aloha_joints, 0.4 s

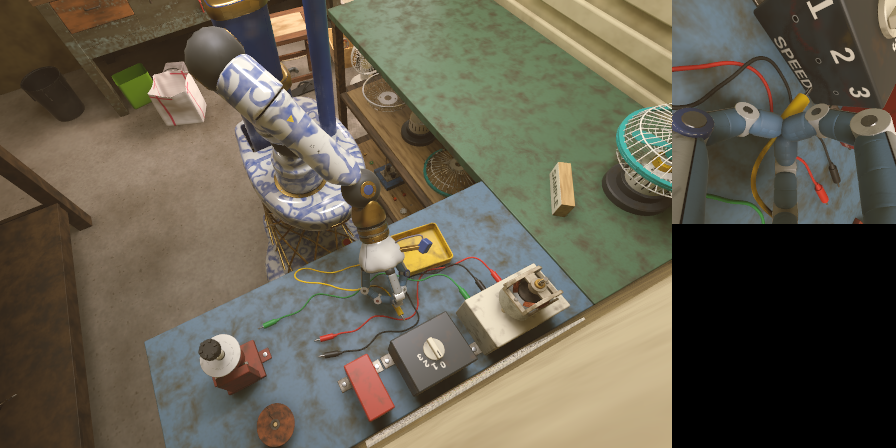R joints -113 -23 -97 133 -99 31 158, 542 15 49, 69 -7 -72, 27 -90 35, 1, tips 0 -9 132, 6 3 130, -8 6 133. Torso joints 402. Base. Camera 713 -155 775, -47 18 -86, 45 89 -7
[-1.970, -0.409, -1.691, 2.322, -1.726, 0.548, 2.753, 0.01, 0.000, -0.009, 0.132, 0.006, 0.003, 0.130, -0.008, 0.006, 0.133, 0.402, 0.000, 0.000, 0.000]

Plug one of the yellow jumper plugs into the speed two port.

[-2.034, -0.474, -1.755, 2.314, -1.912, 0.556, 2.841, 0.00, 0.000, -0.005, 0.129, 0.002, 0.001, 0.128, -0.002, 0.002, 0.128, 0.403, 0.000, 0.000, -0.001]
